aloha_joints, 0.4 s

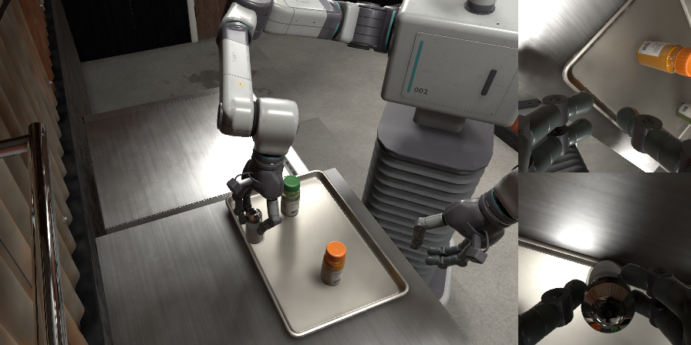R joints 124 48 -119 79 -82 76 -36, 662 -319 1013, 21 -9 -97, -44 -90 -1, 27, tips 0 -22 145, 12 20 146, -12 24 147. L joints 104 27 -90 69 -66 76 -50, 636 7 1058, 0 -45 -89, 0 -89 45, 18, tips 0 18 145, 12 -17 146, -12 -17 146. Torso joints 226. Camera 1189 -88 1700, -67 -28 -69, -39 92 0
[1.820, 0.469, -1.573, 1.201, -1.153, 1.328, -0.868, 0.14, 0.000, 0.018, 0.145, 0.012, -0.017, 0.146, -0.012, -0.017, 0.146, 2.168, 0.835, -2.070, 1.384, -1.436, 1.331, -0.629, 0.21, 0.000, -0.022, 0.145, 0.012, 0.020, 0.146, -0.012, 0.024, 0.147, 0.226]

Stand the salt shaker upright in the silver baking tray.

[1.819, 0.468, -1.575, 1.199, -1.151, 1.328, -0.870, 0.14, 0.000, 0.018, 0.146, 0.012, -0.017, 0.147, -0.012, -0.017, 0.147, 2.173, 0.853, -2.028, 1.582, -1.461, 1.297, -0.709, 0.09, 0.000, 0.007, 0.131, 0.012, -0.003, 0.137, -0.012, -0.002, 0.137, 0.227]
